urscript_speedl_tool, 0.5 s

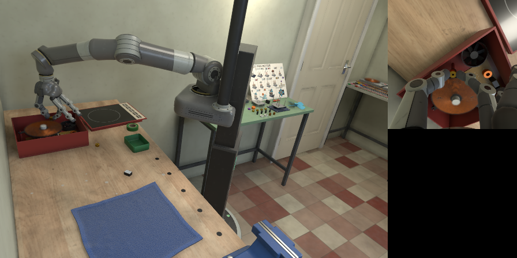R -613 650 1253, -1 100 0, 100 1 -9, 13, tips 0 -18 176, 30 126 155, 0 19 177, -30 123 159. Base. Camera 1615, 5 46 89, 99 -12 0

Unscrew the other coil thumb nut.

speedl(in_tool([-0.001, 0.000, 0.001, 0.00, -0.01, -2.07]), a=5)
rq_move(255)
set_thumb([0.000, 0.000, 0.000])
set_index([0.000, 0.000, 0.000])
set_middle([0.000, 0.000, 0.000])
set_ring([0.000, 0.000, 0.000])
set_base([0.000, 0.000, 0.000])
